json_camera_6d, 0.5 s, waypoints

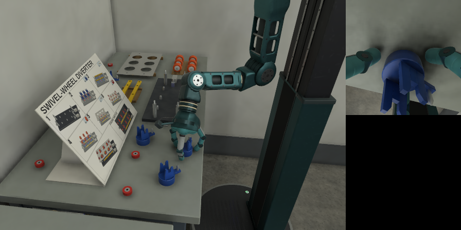R 42 121 944, -1 84 55, 31 -52 80, 65, tips 0 -41 152, 35 20 152, -35 20 152. Base. Camera 632, 1 -84 -55
{"arm": {"position": [0.042, 0.121, 0.944], "rotation": [-0.951, -0.175, 0.255, 0.309, -0.520, 0.796], "gripper": 0.065, "thumb": [0.000, -0.041, 0.152], "index": [0.035, 0.020, 0.152], "middle": [-0.035, 0.020, 0.152]}, "base": [0.000, 0.000, 0.000]}

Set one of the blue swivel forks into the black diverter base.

{"arm": {"position": [0.043, 0.114, 0.940], "rotation": [-0.950, -0.181, 0.254, 0.312, -0.518, 0.796], "gripper": 0.065, "thumb": [0.000, -0.042, 0.153], "index": [0.035, 0.021, 0.153], "middle": [-0.035, 0.021, 0.153]}, "base": [0.000, 0.000, 0.000]}
